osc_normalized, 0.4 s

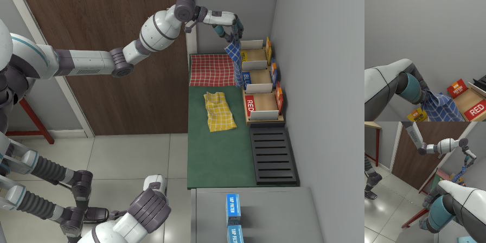R 613 -240 191, 0 0 -100, 0 100 0, 36, tips 21 30 153, 30 86 154, 6 86 155. L 906 435 308, 49 -3 -87, -87 8 -49, 0, tips 17 -45 154, 26 -61 154, 6 -60 154. Base. Camera 781 -648 1125, -8 62 -78, 100 3 -8

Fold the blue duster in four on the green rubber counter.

[0.000, 0.000, 0.000, 0.000, 0.000, 0.000, 0.39, 0.000, 0.000, 0.000, 0.000, 0.000, 0.000, 0.000, 0.000, 0.000, -0.167, -0.380, -0.020, -0.010, -0.045, -0.002, 1.00, 0.000, 0.000, 0.000, 0.000, 0.000, 0.000, 0.000, 0.000, 0.000, 0.000, 0.000, 0.000]
